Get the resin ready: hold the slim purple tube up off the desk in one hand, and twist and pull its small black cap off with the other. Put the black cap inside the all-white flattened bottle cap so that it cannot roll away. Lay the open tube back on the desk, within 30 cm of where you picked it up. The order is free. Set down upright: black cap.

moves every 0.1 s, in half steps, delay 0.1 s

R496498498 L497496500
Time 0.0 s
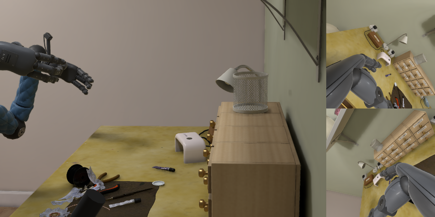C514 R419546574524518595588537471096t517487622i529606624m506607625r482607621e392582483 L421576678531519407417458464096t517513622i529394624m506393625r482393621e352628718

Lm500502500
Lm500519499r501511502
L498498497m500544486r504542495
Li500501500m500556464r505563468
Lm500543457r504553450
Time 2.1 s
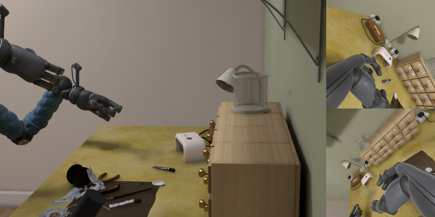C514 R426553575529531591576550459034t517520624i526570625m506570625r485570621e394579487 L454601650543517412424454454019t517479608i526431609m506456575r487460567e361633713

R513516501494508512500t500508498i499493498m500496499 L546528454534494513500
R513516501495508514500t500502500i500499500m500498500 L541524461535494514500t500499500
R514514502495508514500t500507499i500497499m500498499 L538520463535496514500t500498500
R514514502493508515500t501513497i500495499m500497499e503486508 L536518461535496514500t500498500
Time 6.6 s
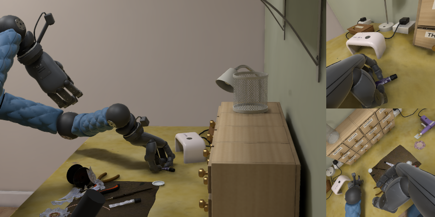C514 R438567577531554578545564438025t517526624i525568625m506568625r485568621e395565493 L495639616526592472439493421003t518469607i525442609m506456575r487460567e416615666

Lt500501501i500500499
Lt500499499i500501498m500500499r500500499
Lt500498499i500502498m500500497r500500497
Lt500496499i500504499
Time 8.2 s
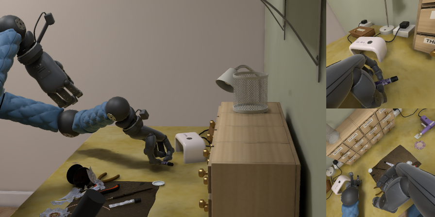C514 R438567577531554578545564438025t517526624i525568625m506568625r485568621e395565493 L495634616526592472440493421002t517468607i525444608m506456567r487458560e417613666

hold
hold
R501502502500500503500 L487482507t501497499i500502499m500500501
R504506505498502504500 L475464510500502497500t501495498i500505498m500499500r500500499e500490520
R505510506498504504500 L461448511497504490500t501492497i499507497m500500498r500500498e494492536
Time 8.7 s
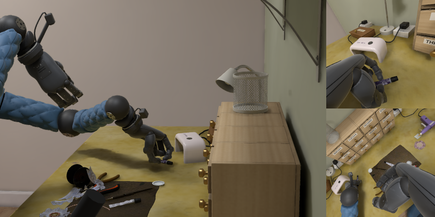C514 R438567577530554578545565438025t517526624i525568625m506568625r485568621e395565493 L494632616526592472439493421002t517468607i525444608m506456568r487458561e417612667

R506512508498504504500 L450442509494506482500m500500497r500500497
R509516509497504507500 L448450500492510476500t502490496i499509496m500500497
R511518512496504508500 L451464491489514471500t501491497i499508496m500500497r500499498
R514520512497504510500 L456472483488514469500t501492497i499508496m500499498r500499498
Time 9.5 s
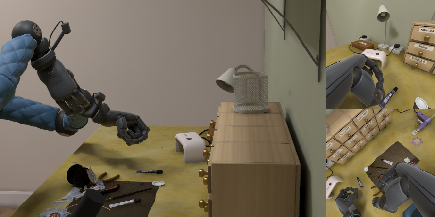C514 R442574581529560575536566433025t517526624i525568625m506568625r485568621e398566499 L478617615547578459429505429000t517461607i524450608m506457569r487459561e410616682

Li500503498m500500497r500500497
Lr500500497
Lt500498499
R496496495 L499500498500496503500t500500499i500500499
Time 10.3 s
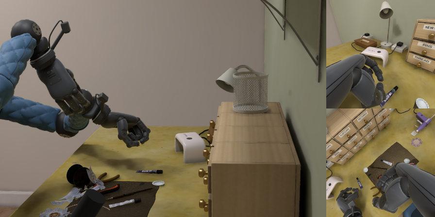C514 R442574579529560575535566433025t517526624i525568625m506568625r485568621e397566498 L479619614547579462435502424000t517466607i525443608m506457573r487460565e412617678

R494488482e490490483 L503520490499470513500t500504500
R494488482e487486482 L503520490499470513500e519484454
R496486484e488486484 L502518486498470514500e530444476
R496490488e492492489 L503518490499470513500e531424488
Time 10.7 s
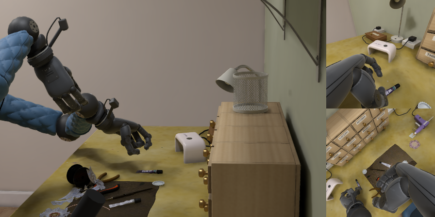C514 R442571575529560575535566433025t517526624i525568625m506568625r485568621e395563494 L480624612547584471453496412012t517474608i526433609m506457574r487460567e415616668

R496490488 L502514496498474511500e524434485
R495492489 L501510494499480508500e514456482
R496492491 L499508496499486506500e510472483
L499504498499492506500e506486488
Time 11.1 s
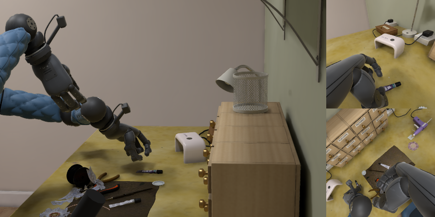C514 R441570573529560575535566433025t517526624i525568625m506568625r485568621e393562492 L481628611545587480472492404012t517474608i526433609m506457574r487460567e420602665

hold
L499496498500500500500
L497496500
hold
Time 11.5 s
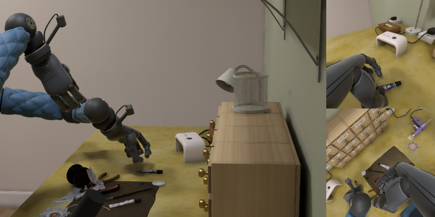C514 R441570572529560575535566433025t517526624i525568625m506568625r485568621e393562492 L481629610543588481475491403012t517474608i526433609m506457574r487460567e421600663

R497498500 L503510500502500506500
L510524497505502511500
L511532495507502513500
L509534496504502509500
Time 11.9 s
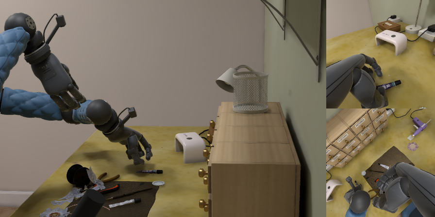C514 R441569572529560575535566433025t517526624i525568625m506568625r485568621e393562491 L482632610540590482475492403012t517474608i526433609m506457574r487460567e421601662

L506528498504502505500
L503518498
L500506497500500500500
hold
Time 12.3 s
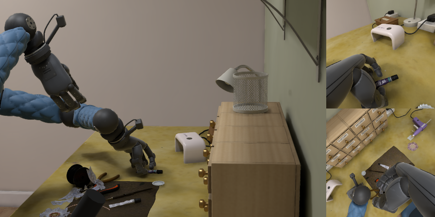C514 R441570572529560575535566433025t517526624i525568625m506568625r485568621e393562491 L483638610535592485474494404012t517474608i526433609m506457574r487460567e421603659

L498498501
hold
Lt500499500i500501500
Lt500495500i499505500
hold
L498498501i500505500
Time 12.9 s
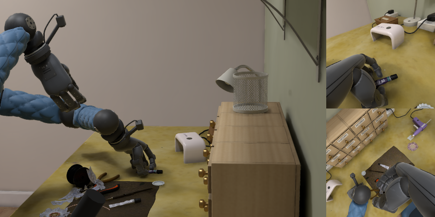C514 R441570572529560575535566433025t517526624i525568625m506568625r485568621e393562491 L484639609535592484475493404009t517471608i526436609m506457574r487460567e421603659

Li500505500
Li500505500
Lt500499500i500505500
Lt500498500i500506500
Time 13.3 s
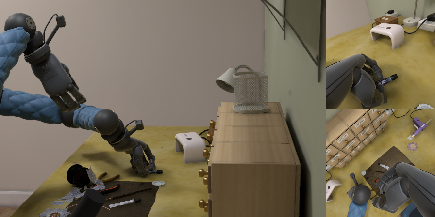C514 R441570572529560575535566433025t517526624i525568625m506568625r485568621e393562491 L484639609535592484475493403003t517469608i525442609m506457574r487460567e421603659

Lt500501500i500501499
Lt500499499i500502498r500500499
Lt500497498i500503497m500500497r500500497
hold
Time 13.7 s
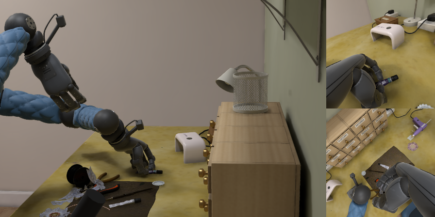C514 R441570572529560575535566433025t517526624i525568625m506568625r485568621e393562491 L484639610535592484475493403002t517469607i525444609m506457574r487460566e421603659

Lt501496499i500504499m500500497r500500497
Lt501497500i500503500m500500497r500500497
Lt501498500i500502500m500500497r500500497
Li500502499r500499498
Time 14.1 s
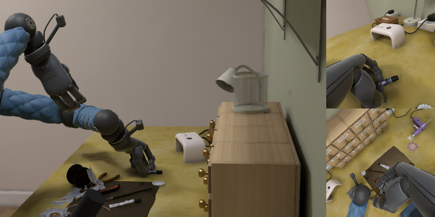C514 R441569572529560575535566433025t517526624i525568625m506568625r485568621e393562491 L484639610535592485475493403001t517468607i525444609m506457570r487460562e421603659

L497496500t501496499i500504498
L497492500m500500501r500499501
L498486501t500495499
L498480501t501495498i500505497m500499500
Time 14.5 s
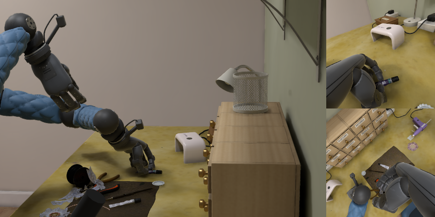C514 R441570572529560575535566433025t517526624i525568625m506568625r485568621e393562491 L484638609535592485475493403001t517468608i525444609m506457569r487459561e421603659

L498474501t501494498i500506497r500500499
L499472498t501493497i499507497m500499498r500500498e504482495
L497478500m500500498
Lt502492496i500507496m500500498r500499498
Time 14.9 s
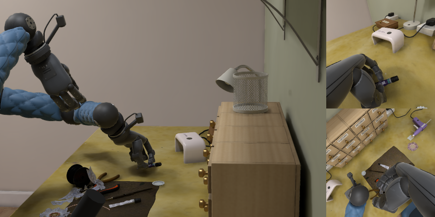C514 R441569572529560575535566433025t517526624i525568625m506568625r485568621e393561492 L484634609535592484475493403001t517468608i525445609m506456569r487459561e422600659

L498496501
Lt502490496i499508495m500500498r500499498
hold
L494490499499504496500i499509495m500500497r500499498
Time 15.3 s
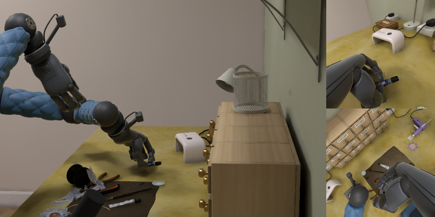C514 R441570572529560575535566433025t517526624i525568625m506568625r485568621e393562491 L484633610535592484475493403001t516468608i525445610m506456566r487458559e422600659

L489482498499506491500
L484472499498510487500
L480462497497514482500
L475456496496518478500
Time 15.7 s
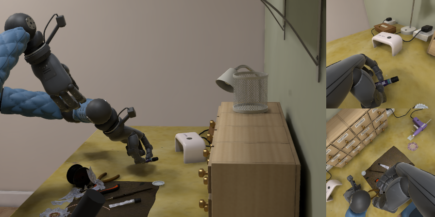C514 R441570572529560575535566433025t517526624i525568625m506568625r485568621e393562491 L482629609541589481468494405001t516468608i525445610m506456564r486457557e422600662

L472452495496520474500i499509494m500499500r500500499
L471454494496522471500
L471460494496522471500t503490495e490492541
R501502504498500501500 L469468495496522471500
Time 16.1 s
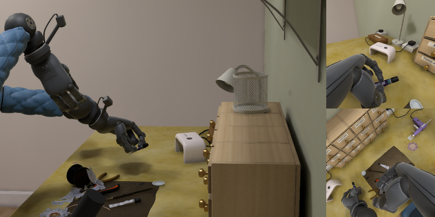C514 R441569572529560575535566433025t517526624i525568625m506568625r485568621e393562491 L476619607555579471453500412001t516468608i525445610m506455564r486457556e420599671

R505510511498502504500 L470472497496522471500t503488494i499511493
R507518517499504506500 L472478495495522472500t502490495i499509495
R511520522497504507500 L472482495495522472500
R514524522496504508500 L471484494496522471500t503490495
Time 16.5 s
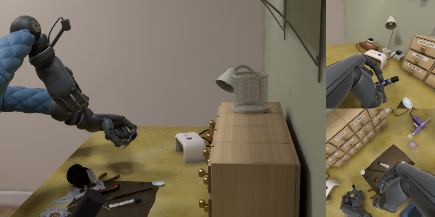C514 R443573575529562573532566432025t517526624i525568625m506568625r485568621e394562494 L471613606564564459440509420001t516468608i525445610m506455564r486457556e417599680

R514528527496506508500 L471486494496522471500
R515532528497506510500 L474486494496522471500e481504538
R517532530495506511500e514500539 L474484494496522471500
R517530530497506510500e507488534 L474484494495522472500
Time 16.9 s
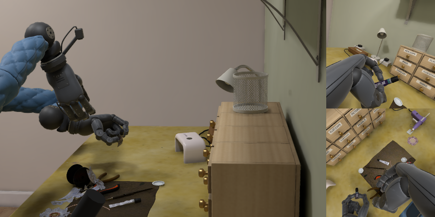C514 R447580581527566570524566429025t517526624i525568625m506568625r485568621e398563501 L465610605569548446431521431001t517468608i525445610m506455564r486457556e413600688

R514526527497506507500e507490534 L472484495495522472500
R512524521497504507500 L475486496496520474500
R510520517497504507500 L479486495497518475500
R507516513497504507500 L482490496499516481500
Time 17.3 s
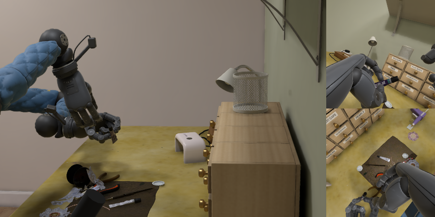C514 R450585586525569568518566427025t517526624i525568625m506568625r485568621e399561508 L461607603568533435427532440001t517468608i525445610m506455564r486457556e408602696

R505512511 L485492496498512487500
R502506506 L490494497499506491500
R498500501500500500500
hold
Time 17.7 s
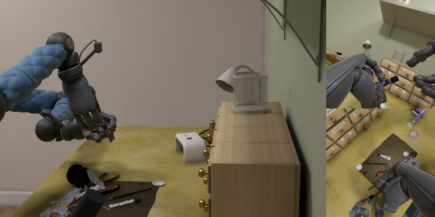C514 R452589588524570567515565426025t517526624i525568625m506568625r485568621e400563512 L458605603565525429426540446001t517468608i525445610m506455564r486457556e404603699

hold
R501504509497502500500t500501500i500499500m500499500r500498500
R506514518496502501500t500503500
R506520525496502501500t500507498i500496499m500498499
R505522524494502499500t500502500i500499500m500499500
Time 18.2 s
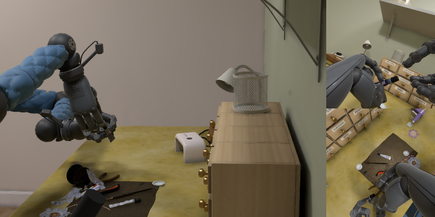C514 R452591590524572565514564424024t517527624i525567625m506567625r486567621e401563515 L458605603565525429426540446001t517468608i525445610m506455564r486457556e404603700

R504518519t500499500
R503514515
R503512510
R501508509
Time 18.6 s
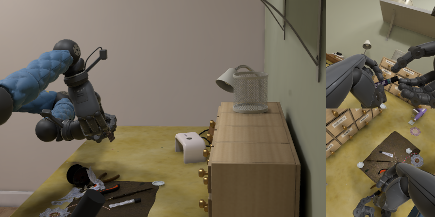C514 R454595595525574563513562423021t517529623i525566625m506566625r486567621e402564520 L458605603565525429426540446001t517468608i525445610m506455564r486457556e404603699

hold
hold
hold
hold
hold
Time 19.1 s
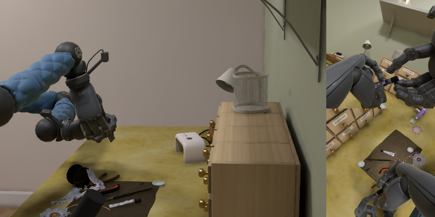C514 R455597596525573563513562423022t517528623i525566625m506566625r486567621e402565521 L458605603565525429426540446001t517468608i525445610m506455564r486457556e404603699

R498498497
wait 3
Rt500504500i500495500m500495500r500495500
hold
Rt500504500m500495500r501494500
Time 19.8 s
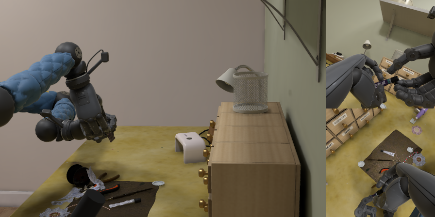C514 R455597596525573563513562423018t517529623i525564625m506564625r486564621e402565521 L458605603565525429426540446001t517468608i525445610m506455564r486457556e404603699

Rt500504500i500495500m500495500r501494500
Ri500495500m500495500r501494500
Rt500504500i500495500m500495500r501494500
Rt500504500i499495500m500494500r501494500
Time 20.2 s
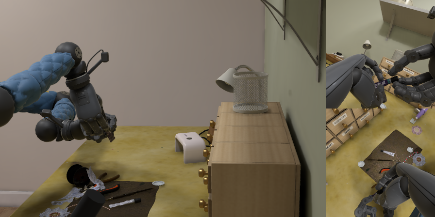C514 R455597596525573563513562423009t517533623i525559625m506559625r486558621e402565521 L458605603565525429426540446001t517468608i525445610m506455564r486457556e404603699

Rt500504500i500498500m500494500
Rt500502500i500500499m500500499
Rt501510496i499493497m500497497r500497499
R497496500t502521491i499487495m500494496
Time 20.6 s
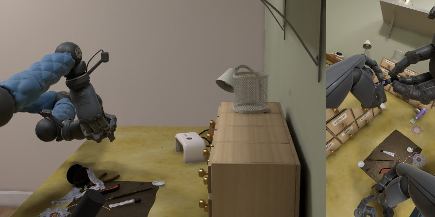C514 R455597596525573563513562423004t517536624i524557625m506556625r487552621e402565521 L458605603565525429426540446001t517468608i525445610m506455564r486457556e404603700

Rt503529486i499482492m500490495
Rt502520492i499487495m500492497r500499500
Rt502517493i499489495
Rm500491496 Lt504489494i499510494
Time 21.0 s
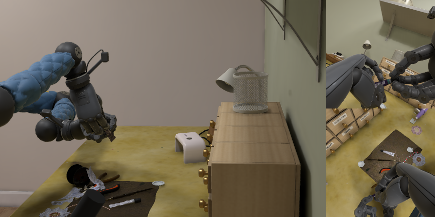C514 R455597596525574563513562423000t517540622i524553624m506556625r487550621e402565521 L458605603565525429426540446001t516467608i525445610m506455564r486457556e404603700

Ri499491496 Lt504487493i499511492
Lt504490495i499509495
R498496497499496496500 L497496500501504502500t504487494i499512493
R496496498496488488500 L499496498503508508500t505485492i499513491
R496496498493478480500 L500496500505514514500t504487493i499511492
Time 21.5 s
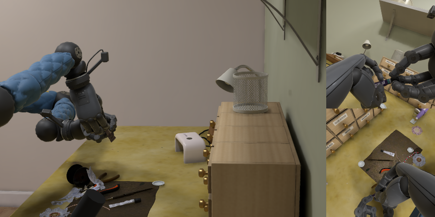C514 R455597596525574563515561423000t517540622i524553624m506556625r487550621e402565521 L458605603565526428425540447001t516467608i525445610m506455564r486457556e404603700

R496498498490468473500 L500496500506522518500t504489494i499510494m500500499
R494498499487464468500i499490496m500493497 L502496499508526521500
R493496497487462465500 L502496499509526523500t505487493i499511494
R495496496488460467500 L502496499509526523500t505485492i499513493
